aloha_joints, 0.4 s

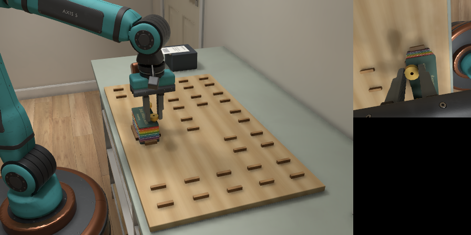R joints 9 -13 117 0 75 -124, 509 -71 92, 0 0 -100, -90 -43 0, 23. Camera 664 -916 565, -9 87 -49, 99 11 0
[0.157, -0.229, 2.050, -0.001, 1.317, -2.171, 0.21]

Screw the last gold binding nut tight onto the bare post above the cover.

[0.157, -0.227, 2.051, -0.002, 1.317, -1.099, 0.10]
